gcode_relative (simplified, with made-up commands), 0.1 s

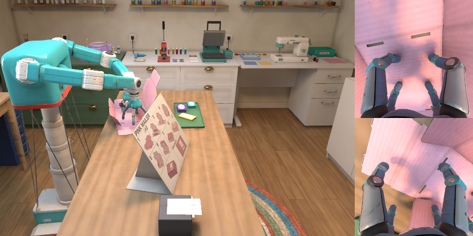R 486 -133 44, -1 0 -100, 12 99 0, 126, tips 0 -70 123, 69 0 123, 0 70 123, -70 0 123. L 445 51 15, -1 0 -100, 74 67 -1, 79, tips 0 46 123, 43 0 123, 0 -46 123, -44 0 123. Base. Camera 565 -1668 773, 10 90 -43, 99 -10 1

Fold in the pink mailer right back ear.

T1 G91 G1 X0.5 Y1.4 Z-0.6
T2 G91 G1 X0.0 Y0.0 Z0.0 A0.0 B0.0 C0.0 S80.9
